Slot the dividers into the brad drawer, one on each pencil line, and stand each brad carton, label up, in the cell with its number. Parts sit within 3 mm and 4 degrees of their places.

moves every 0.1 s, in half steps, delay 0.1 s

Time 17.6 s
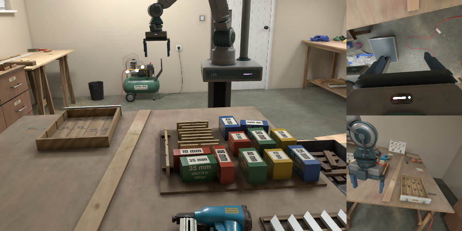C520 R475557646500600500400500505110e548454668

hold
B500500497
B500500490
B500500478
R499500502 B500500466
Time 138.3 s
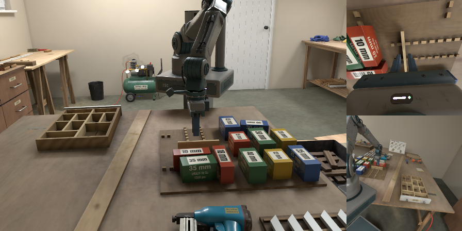C520 R516605488500600500495500600019e543496555

R499546502
R500542500
R500534500
R500522500
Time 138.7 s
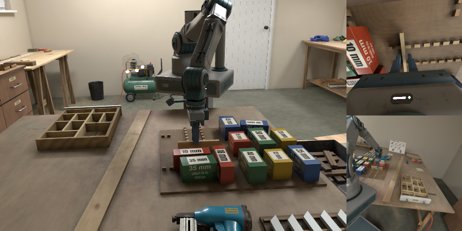C520 R516613488500600500495500600019e542501552

R500514500
hold
hold
R500498500500500500481
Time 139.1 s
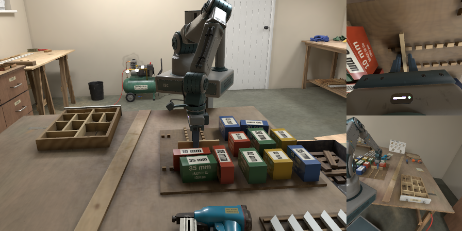C520 R516617488500600500495500600019e542503551

hold
hold
hold
R500498500
R500486500
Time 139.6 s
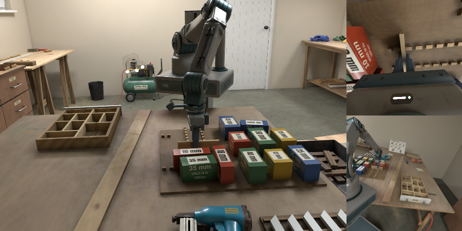C520 R516617488500600500495500600008e542503551

R500468500
R499440502
R492420503500496500500
R466420510501486498500e485450522
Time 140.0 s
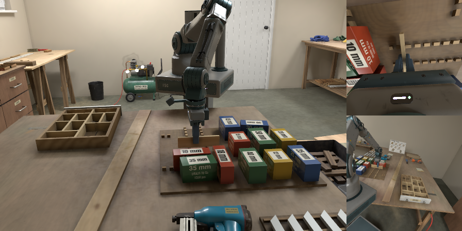C520 R516610488500600500495500600008e542499553

R438438519501474498500
R418464523500466500500
R413482525500462500500
R412494527500462500500
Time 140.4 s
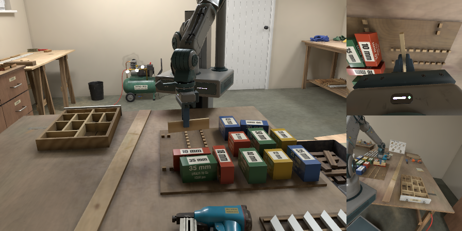C520 R505597491500600500479500598008e536489557

R414498527500462500500
R414498527500464500500
R414500527500464500500
R412500527500462500500
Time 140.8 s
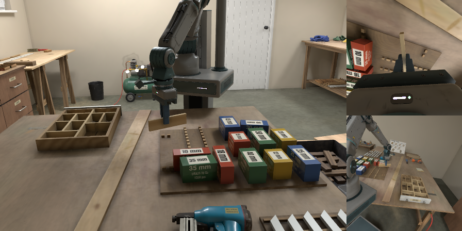C520 R486596496500600500453500588008e523485557

R412500527500462500500
R412498527500462500500
R413500525500462500500e443500504
R415500526500462500500
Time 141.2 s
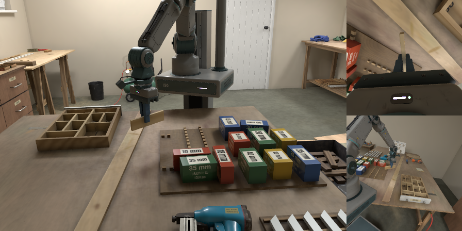C520 R468596502500600500431500572008e509483558

R414500527500464500500
R412498527500464500500
R412498527500462500500
R415500526500462500500
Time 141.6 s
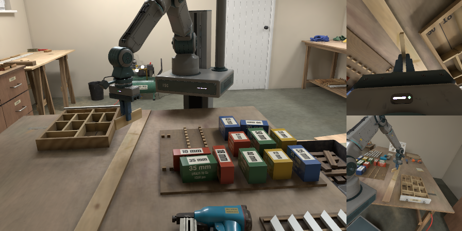C520 R450596508500600500414500551008e496483559

R414500527499462502500
R412500527499462502500
R412502527500464500500
R415508526498464499500
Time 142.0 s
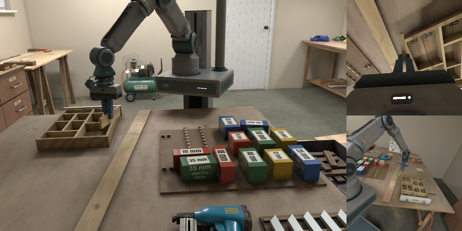C520 R431596513500600500403500525008e483485562

R416516526498464499500e441528512
R430528522500470500500e449534504
R449538513499478502500e458536500
R472534507499488502500
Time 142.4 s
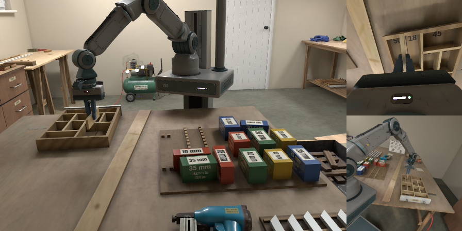C520 R415600518501600500400501500008e470491564

R489522504
hold
R502504501500500500500
hold
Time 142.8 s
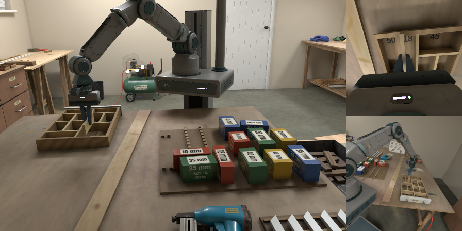C520 R411605519500600499400500495008e467494564

hold
R500498500
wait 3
R507504508
R514506518
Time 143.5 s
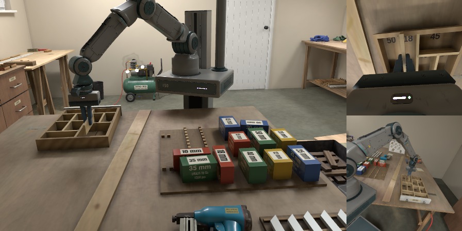C520 R411605519500600499400500495008e467494564

R511506514
R505506504
R500508500
R500508500
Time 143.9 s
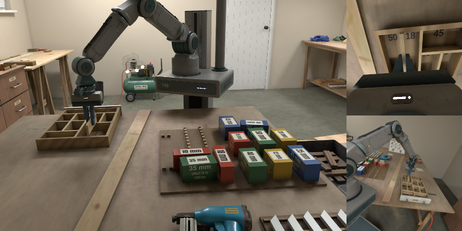C520 R413606522500600499400500495008e467493565

R500506500
R500508500
R500514500
R500518500
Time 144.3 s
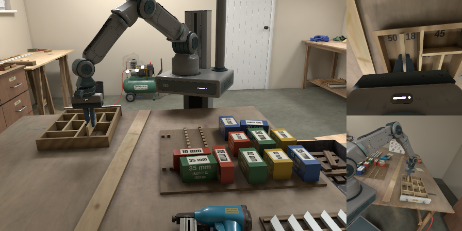C520 R413608522500600499400500495008e467494565

hold
hold
hold
hold
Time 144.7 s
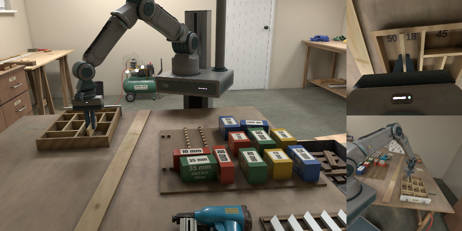C520 R413610522500600500400500495008e466495564

R500512500
R500526500
R498534499
R498530499
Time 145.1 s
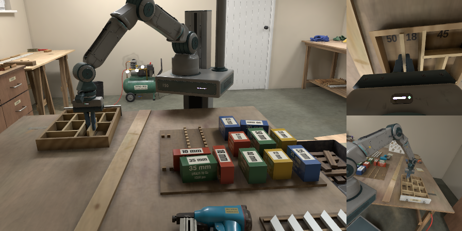C520 R413612522500600499400500495008e466497563

R500520500
R500514500500500500511
hold
R498500499
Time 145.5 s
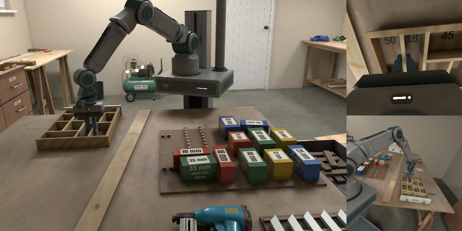C520 R413617522500600499400500495019e464500563

R500486500
R500468500
R504438500
R512418497
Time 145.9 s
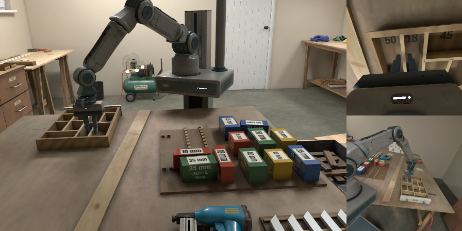C520 R413615521500600499400500495019e465498563

R546426491
R582450482500500500540
R604474477500500500540
R610488475502500501538e572468488
